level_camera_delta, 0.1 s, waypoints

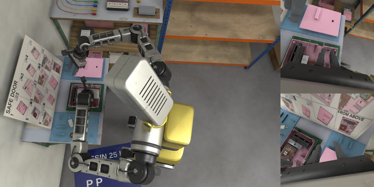R -364 1130 562, -48 81 -35, -59 0 80, 41. L -241 1150 459, 1 80 60, 100 1 -3, 17. Base. Camera 1204, 3 94 35, 100 -3 0

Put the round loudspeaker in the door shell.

R499499500 L469493419500500500506 B500500501
